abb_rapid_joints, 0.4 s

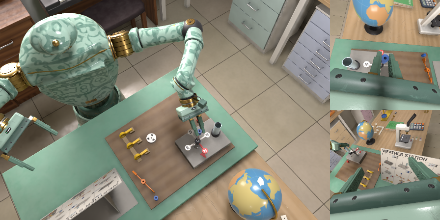R joints 119 38 -51 98 -120 100 -12, 567 -115 437, 57 58 -57, 71 -70 0, 110. L joints 145 74 -120 112 -130 71 29, 607 404 214, 72 6 -69, 10 -100 1, 17. Torso joints 194. Camera 952 169 1201, -44 13 -89, 35 94 -4
T_ROB_R: MoveAbsJ [118.6,38.4,-50.5,97.7,-120.1,99.9,-11.5], vmax, fine, tool0;
T_ROB_R: g_MoveTo 110.0;
T_ROB_L: MoveAbsJ [145.5,74.1,-120.0,112.1,-129.6,71.3,29.2], vmax, fine, tool0;
T_ROB_L: g_MoveTo 17.0;
Set_torso [194.2];

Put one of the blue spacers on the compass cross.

T_ROB_L: MoveAbsJ [144.3,74.1,-120.3,112.6,-130.8,70.4,30.3], vmax, fine, tool0;
T_ROB_L: g_MoveTo 8.3;
